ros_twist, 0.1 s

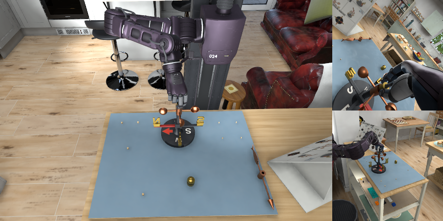R 451 -213 193, 3 -3 -100, 97 26 2, 9, tips 13 28 105, 20 50 105, 5 49 106, -8 36 47, -18 35 43. Base. Camera 957 -263 721, -67 0 -74, 2 100 -1

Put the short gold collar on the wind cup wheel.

twist: {linear: {x: -0.003, y: 0.001, z: -0.004}, angular: {x: 0.00, y: 0.00, z: 0.00}}
gripper: {position: 0.000}
thumb: {thumb_x: 0.000, thumb_y: 0.000, thumb_z: 0.000}
index: {index_x: 0.000, index_y: 0.000, index_z: 0.000}
middle: {middle_x: 0.000, middle_y: 0.000, middle_z: 0.000}
ring: {ring_x: 0.000, ring_y: 0.000, ring_z: 0.000}
little: {little_x: 0.000, little_y: 0.000, little_z: 0.000}
cmd_vel: {linear: {x: 0.000, y: 0.000}, angular: {z: 0.00}}
